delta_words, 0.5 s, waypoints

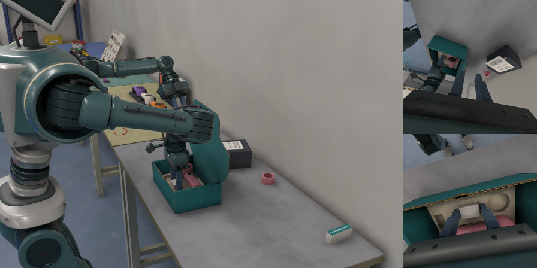R -90 662 1237, 0 100 -1, -37 1 93, 48. L -77 497 1498, 32 79 -52, 85 0 53, 24. Base. Camera 706, 0 36 93, 100 1 0

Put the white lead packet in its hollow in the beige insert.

R right 6 up 44 near 7 tipaway 0 B500500500
